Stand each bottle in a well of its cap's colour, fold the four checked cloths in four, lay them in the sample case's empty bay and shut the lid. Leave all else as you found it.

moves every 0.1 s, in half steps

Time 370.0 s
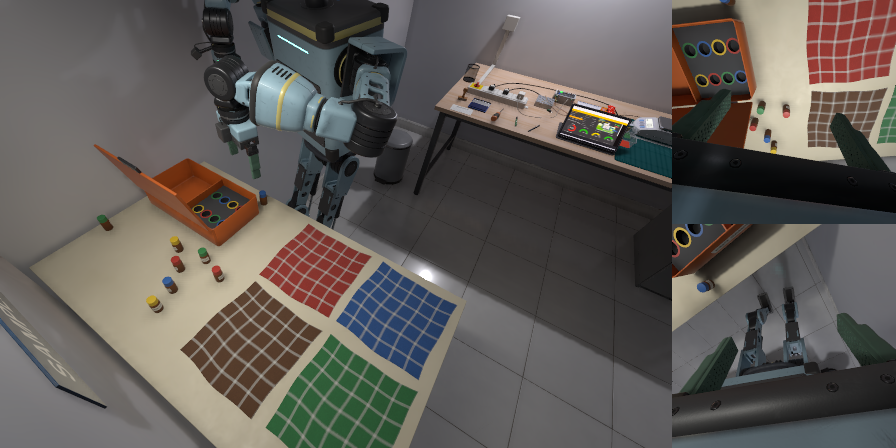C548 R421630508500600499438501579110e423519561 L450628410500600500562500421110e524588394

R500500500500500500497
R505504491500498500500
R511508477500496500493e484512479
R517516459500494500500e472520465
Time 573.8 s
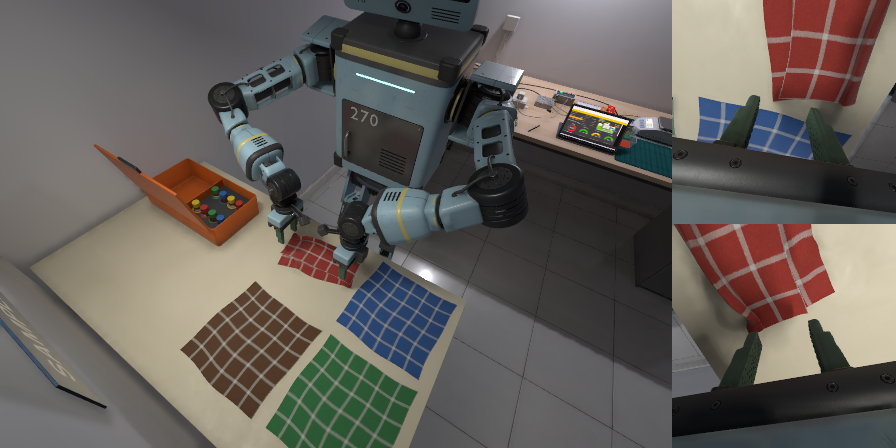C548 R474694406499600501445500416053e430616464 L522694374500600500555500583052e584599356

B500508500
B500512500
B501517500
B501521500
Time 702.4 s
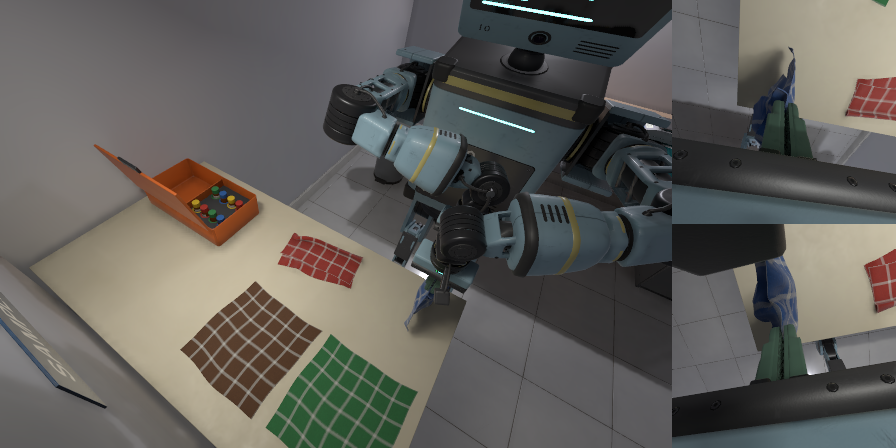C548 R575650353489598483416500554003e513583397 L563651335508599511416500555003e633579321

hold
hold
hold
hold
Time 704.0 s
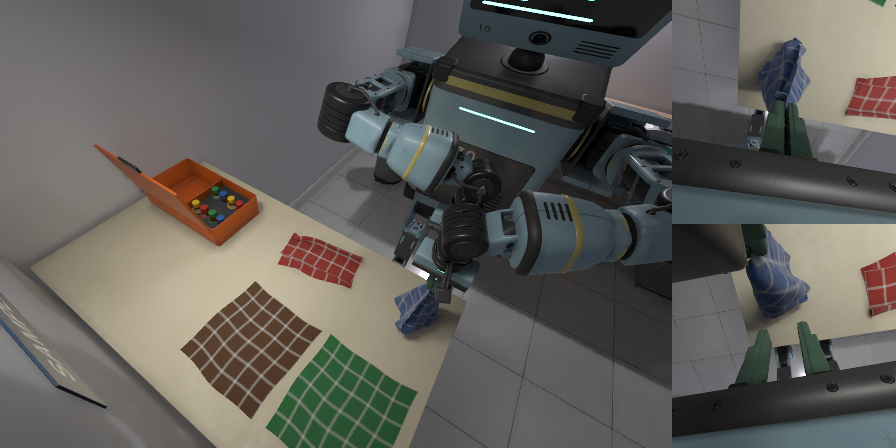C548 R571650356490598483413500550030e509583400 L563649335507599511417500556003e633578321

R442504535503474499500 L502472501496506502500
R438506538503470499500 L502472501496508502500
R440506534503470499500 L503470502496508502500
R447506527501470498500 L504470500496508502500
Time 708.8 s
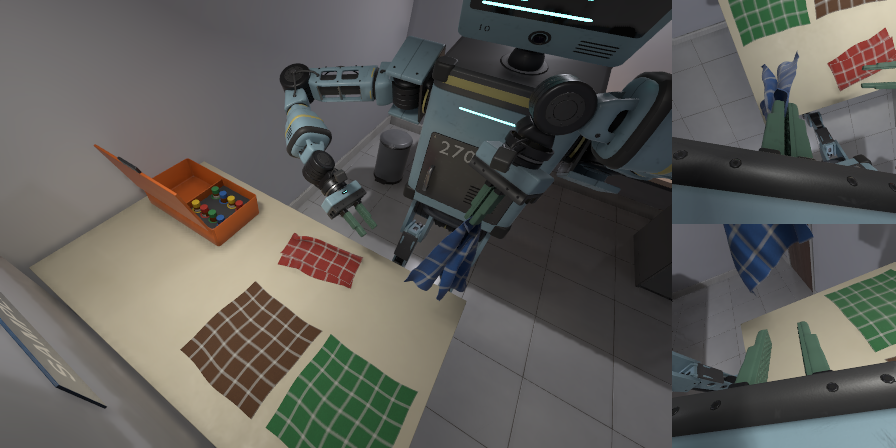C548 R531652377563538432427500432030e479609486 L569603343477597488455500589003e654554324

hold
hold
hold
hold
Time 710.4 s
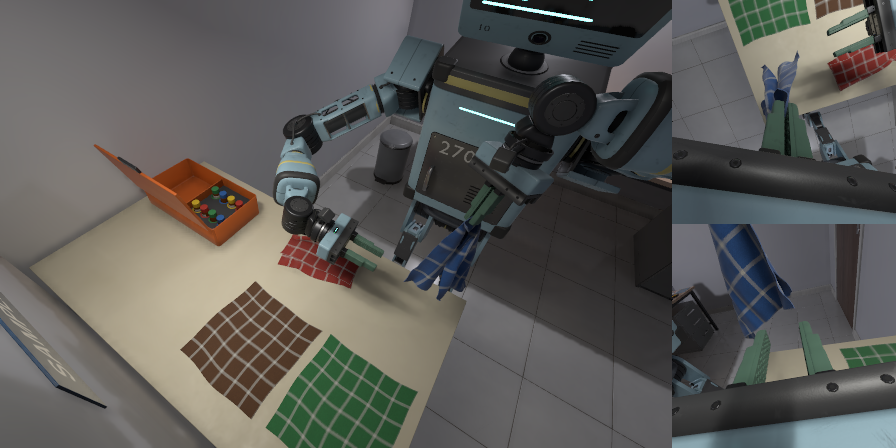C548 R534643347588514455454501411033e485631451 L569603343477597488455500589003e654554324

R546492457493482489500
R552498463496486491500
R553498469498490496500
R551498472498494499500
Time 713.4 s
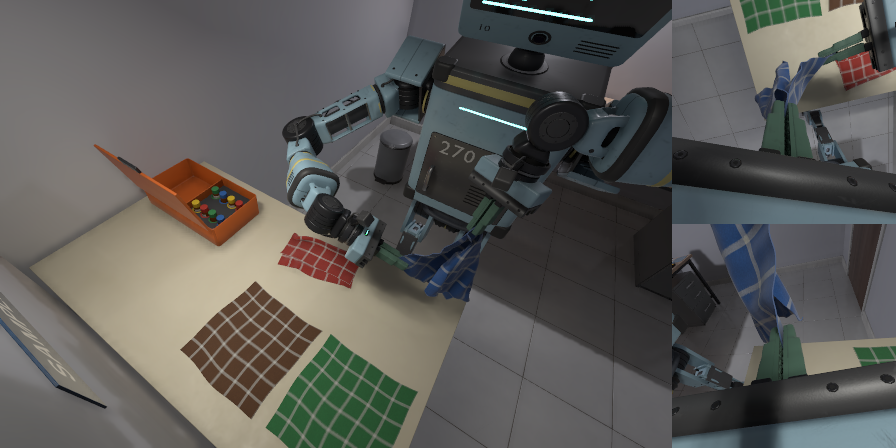C548 R548643347586535462459501409002e484626443 L573610342482598488447500585003e656556323

R485500533512504528500 L513524501502490497500
R489500531510504527500 L513526501503492495500
R490500529511504525500 L513526501503492495500
R493502528514504524500 L513526501502490497500
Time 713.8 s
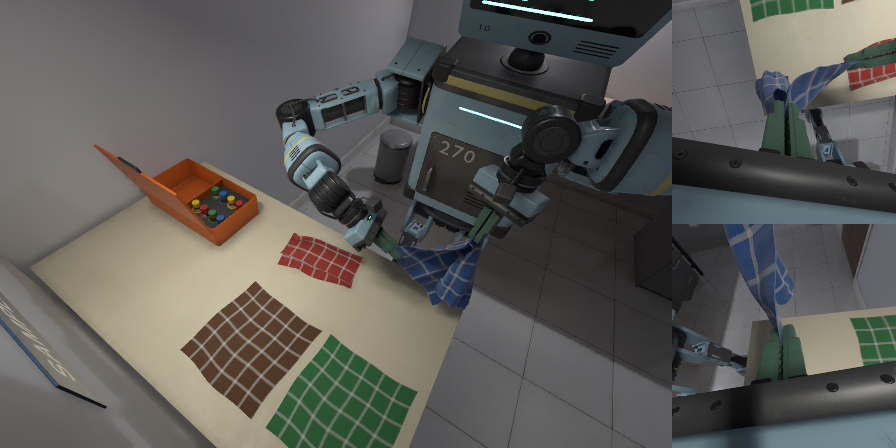C548 R546643354576554463456500410002e480616447 L576616342486598489442500581003e656557323

R494500526514504524500 L512526503504490498500
R494500526512504523500 L512528503505490496500
R495500527512504523500 L513528501503490495500
R496500526514504524500 L512528503503490495500
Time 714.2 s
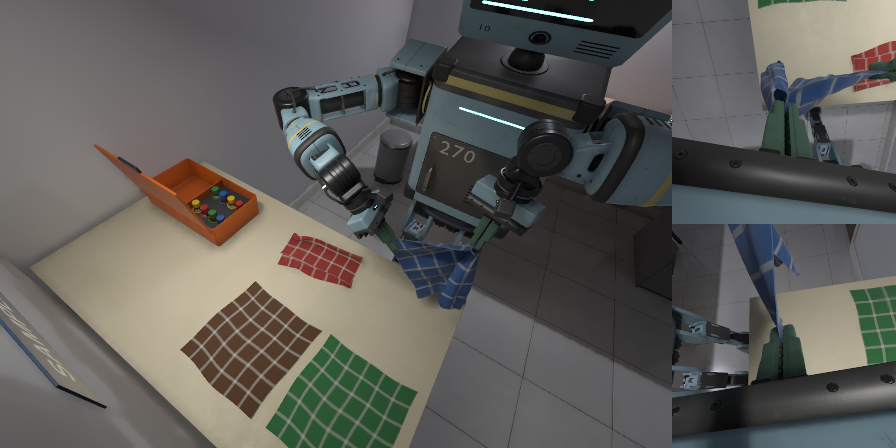C548 R545644360564569467453501412002e478608448 L579622343489599491436500576003e656559321

R497498524514504524500e498460492 L513528505504490498500
R497498524512504523500 L516528505504490498500
R499500525512504523500 L516526505503490495500
R499502525514504524500 L513526505503490495500
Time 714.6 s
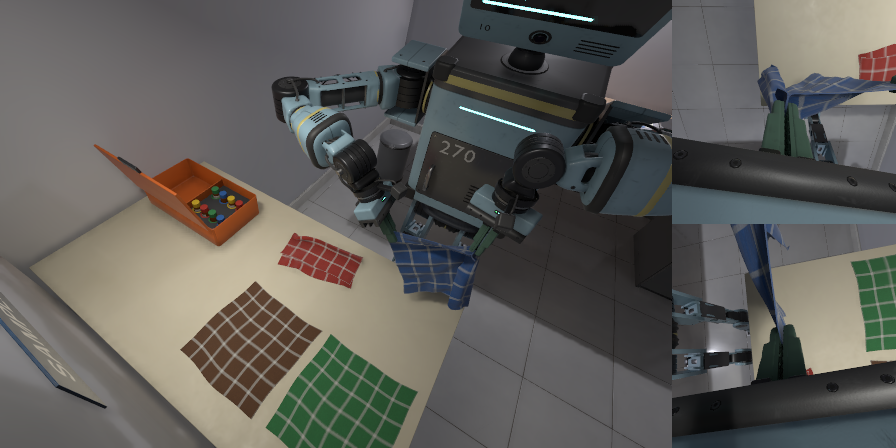C548 R545643365549582472450500413002e478601446 L582628344492599493430499572003e657562320

R498500522514504524500 L513524505503490495500
R501498522513504521500 L516524505503490495500
R504498521512504519500 L518522506503490495500
R503498523511502516500 L517520507501490494500
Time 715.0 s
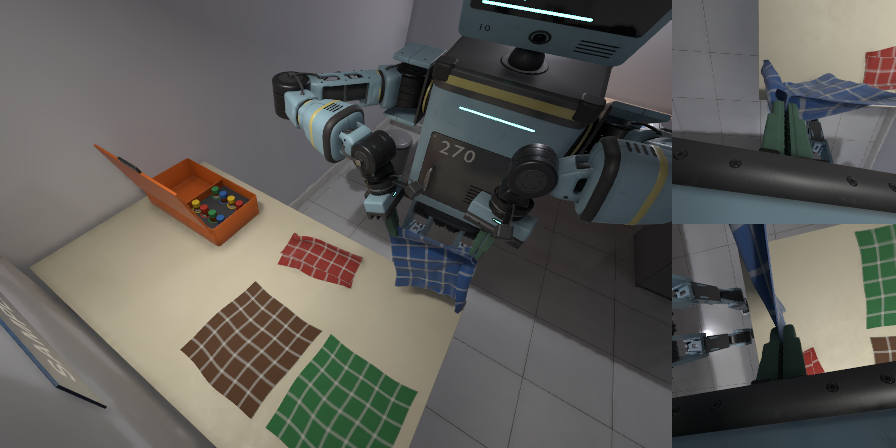C548 R546643369537590478448500414002e479596442 L584633346494600496426499567003e657564319

R503498523510502515500 L517520507500490496500
R503500523510502515500 L518520508500492496500
R504498521510502515500 L520520509501492494500e500498500
R504498521510502515500 L520520509501490494500
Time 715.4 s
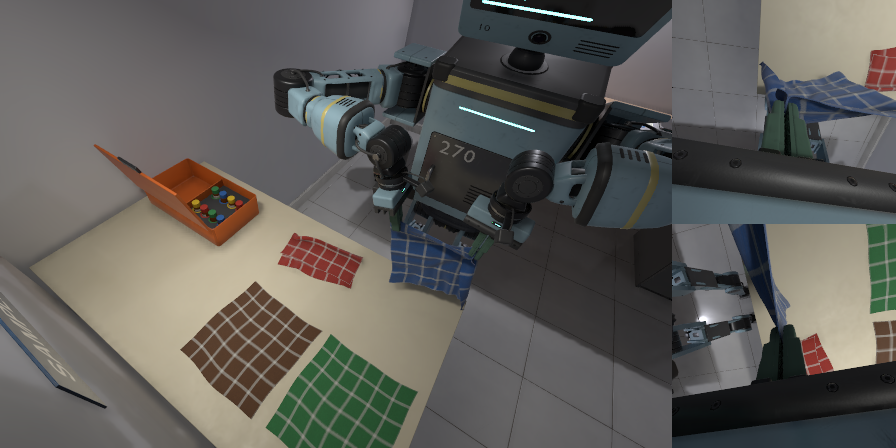C548 R548643373525595484447500415002e480592437 L587637349496600498422498562003e657565319

R501498522510502515500e508476482 L520518509501490494500
R501498522511502513500 L520518509500492493500
R502496520509500512500 L519516507500492493500
R502498517509500512500 L518514506500494493500
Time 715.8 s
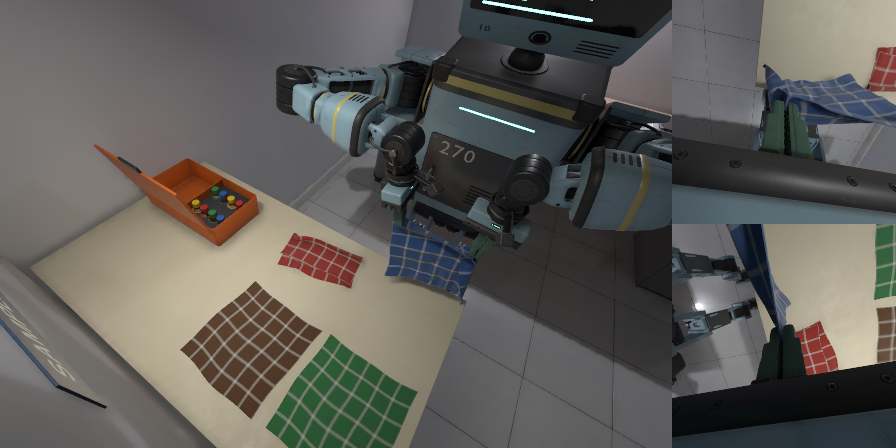C548 R550642377516598489446500416002e483588433 L589641352497600500418498557003e657566319

R497498512507502509500 L515510502500494493500
R497500510506502506500 L514508499
R495500509 L511506497
hold
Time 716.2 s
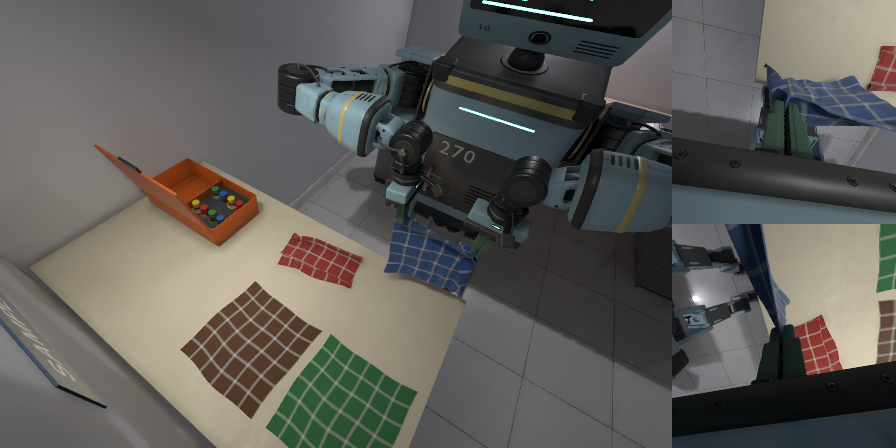C548 R551642378512599492445500416002e484586430 L590642353498600501417497556003e657566318

hold
hold
hold
hold
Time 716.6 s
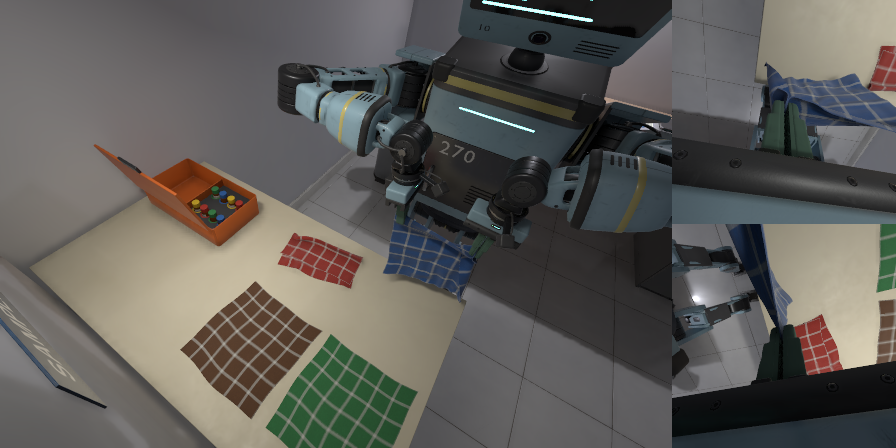C548 R551642378512599492445500416002e484586430 L590642353498600501417497556003e656567318

hold
hold
R499502513503500499500 L514504504
R507504523504498498500 L519506516
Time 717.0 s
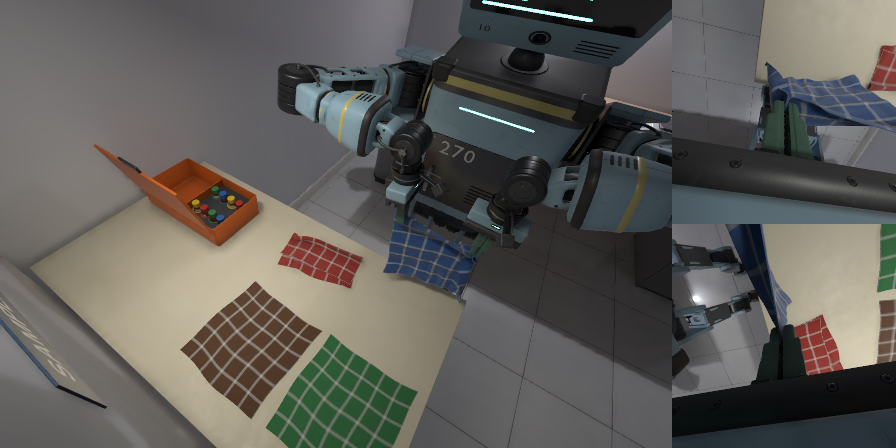C548 R552642379513599492445500416002e484587431 L590642354498600501417497556003e656566318

R516512535505498496500 L523514528
R522522538507498492500 L523524532
R513538526510498492500 L517538522
R499550509510498492500 L507550504
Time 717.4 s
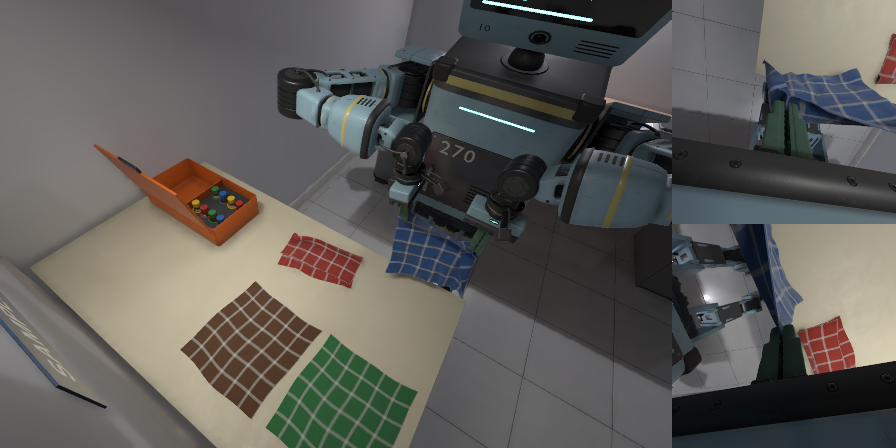C548 R556647385517598496446506416002e483590431 L593647360499600500417499555003e654568318

R491552492509498493500 L496556486
R483548481508500495500e501524498 L489552475e484524495
R477542472506500497500 L484544465e488520497
R473536468504498498500 L479536457e489520496
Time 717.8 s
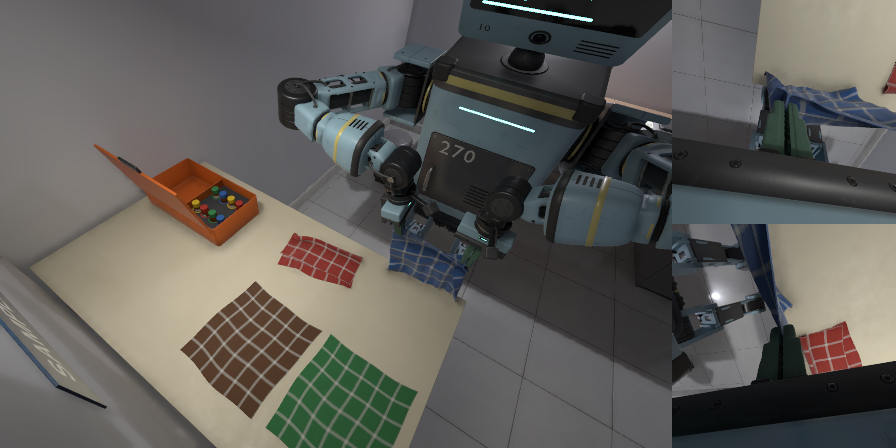C548 R553657381521598501447512416002e483596430 L591657356499600501417499555003e650573317

R472538465 L478536455
R472540465503500499500 L479540457
R474538466 L479538457
R474540466 L479540457
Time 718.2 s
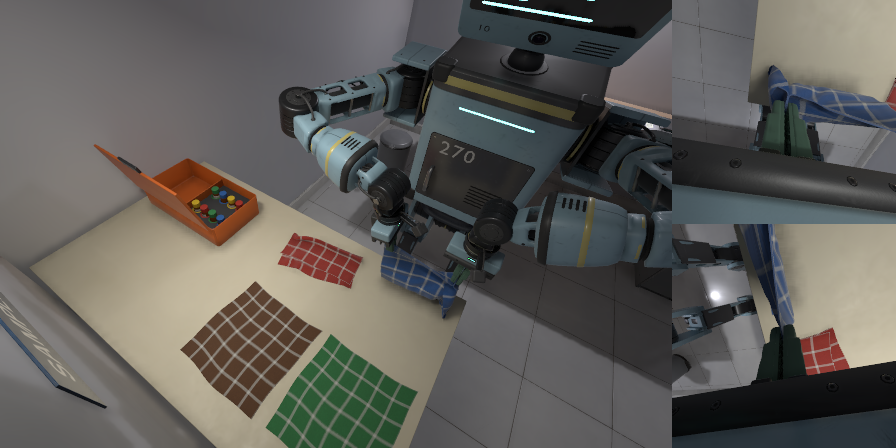C548 R548665373522598502448514416002e484601428 L585665348499600501417499555003e648579316

R474540466 L479542457
R474540466 L480542458
R474542466 L480542458
R473542468 L479542457
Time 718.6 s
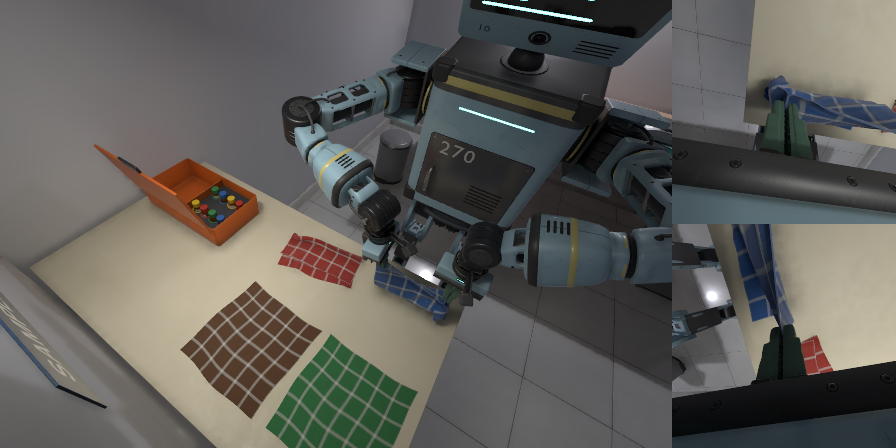C548 R543674365522598502448514416002e486606425 L580674340500600501417499555003e645586316

R474542469e512516484 L478542459
R474544469 L479544460
R473544468 L482544459
R474544469 L482544459
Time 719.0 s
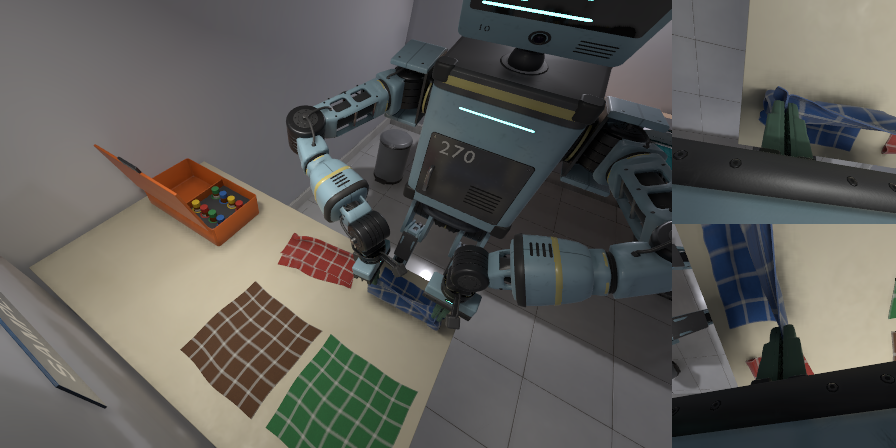C548 R538683357522598502448514416002e489610422 L575683332500600501417499555003e641592316

R474542469 L479542460
R473542468 L480542458
R473542468 L480542458
R474542466 L480544458
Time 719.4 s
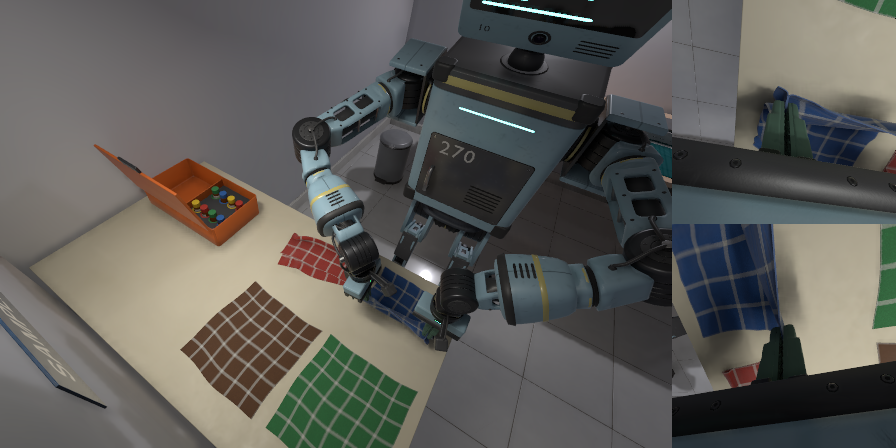C548 R533690351522598502448514416002e493615417 L570691325500600501417499556003e636600317

R474542466 L479544457
R473542468 L479542457498498499500
R473542470 L482540459
R477542472 L483540462
